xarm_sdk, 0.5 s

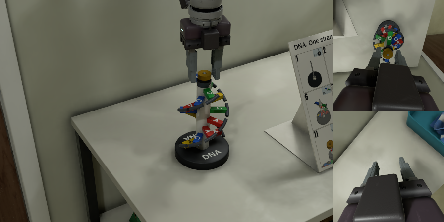R 276 -558 1005, 46 -37 -80, -63 -78 0, 60. L 299 407 1017, -1 0 -100, 32 95 0, 42. Base. Camera -444 941 1522, 72 -42 -55, -52 -86 -1
right.set_servo_cartesian([275.9, -558.2, 1004.5, 179.9, -36.4, -38.9])
right.set_gripper_position(540)
left.set_servo_cartesian([298.6, 407.0, 1016.8, -179.8, -0.3, 161.2])
left.set_gripper_position(379)
base.move(0.0, 0.0, 0.0)

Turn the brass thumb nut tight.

right.set_servo_cartesian([275.8, -558.6, 1004.3, 179.9, -36.4, -38.9])
left.set_servo_cartesian([298.7, 406.8, 1016.7, -179.9, -0.3, 160.8])
left.set_gripper_position(2)
